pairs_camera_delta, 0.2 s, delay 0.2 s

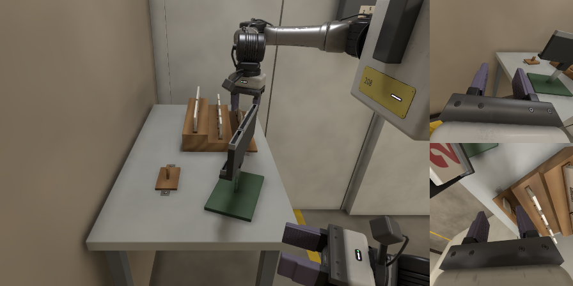R 91 -107 790, -2 86 51, -90 -24 36, 53. L 112 159 391, -94 -19 27, 33 -47 82, 48. Base. Camera 474, 2 -87 -50

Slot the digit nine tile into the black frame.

R: position x=+17 y=+12 z=+48 rotation rx=-1.2 ry=+34.9 rz=+20.0 | L: position x=+0 y=+0 z=+0
